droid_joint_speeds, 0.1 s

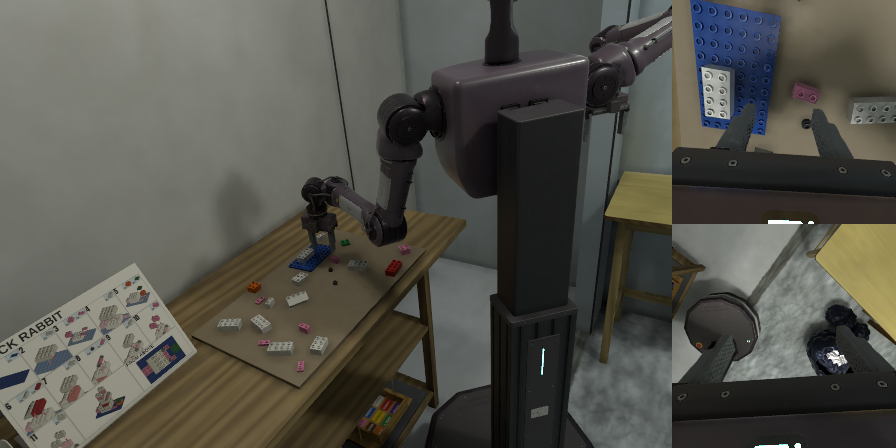R joints 0 113 -14 108 -70 18 108, 369 -491 299, 0 0 -100, 0 -100 0, 110. L joints 7 10 17 86 53 -98 74, 425 442 77, 0 1 -100, -58 -81 -1, 59. Torso joints 856. Base. Camera -957 487 864, 89 -6 -46, -15 -98 -15

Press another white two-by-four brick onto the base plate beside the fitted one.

[-0.01, -0.01, 0.00, -0.01, 0.01, -0.01, 0.00, 0.00, -0.62, -0.17, -0.29, 0.68, 0.06, 0.00, 0.50, 0.41, 0.006, 0.000, 0.000, 0.00]
